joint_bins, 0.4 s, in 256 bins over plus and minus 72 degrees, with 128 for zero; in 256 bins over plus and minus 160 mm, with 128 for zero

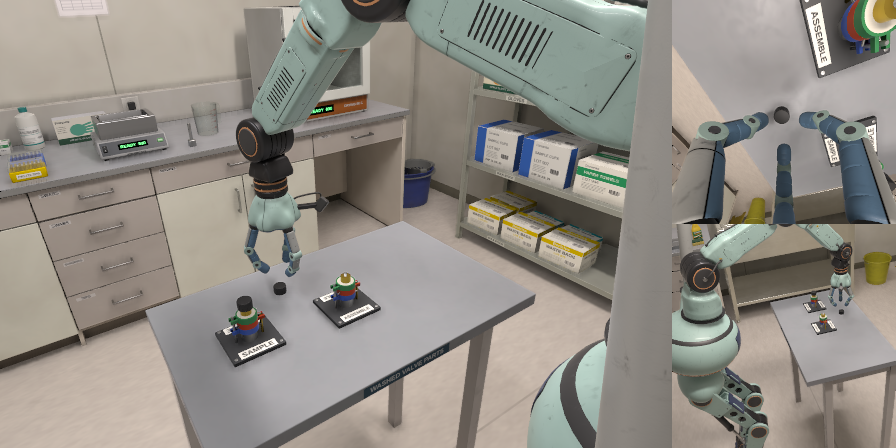R joints -16 53 76 -3 43 -114, 555 165 67, -1 0 -100, -67 74 0, 41, tips 0 -29 147, 25 14 147, -24 14 146. Torso joints 272. Base. Camera -145 427 524, 78 -43 -45, -50 -86 -3

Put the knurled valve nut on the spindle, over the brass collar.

128 134 123 127 127 125 75 128 128 128 128 128 128 128 128 128 128 128 128 128
